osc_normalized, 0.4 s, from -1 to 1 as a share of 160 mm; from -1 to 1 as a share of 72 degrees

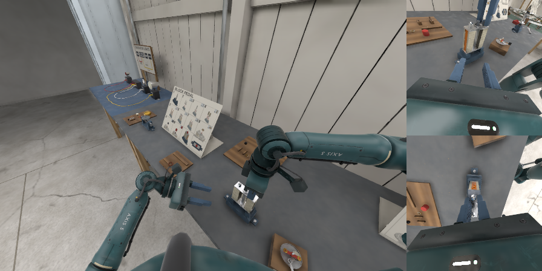R 324 -199 142, 0 0 -100, -77 64 0, 15. L 359 -62 94, -17 -93 -34, -98 19 -2, 40. Base. Camera 115 -12 546, 79 -11 -60, -14 -99 0

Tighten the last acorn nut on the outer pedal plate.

[-0.019, -0.024, 0.000, 0.005, -0.001, -0.169, 0.73, 0.000, 0.000, 0.000, 0.000, 0.000, 0.000, 0.27, 0.000, 0.000, 0.000]
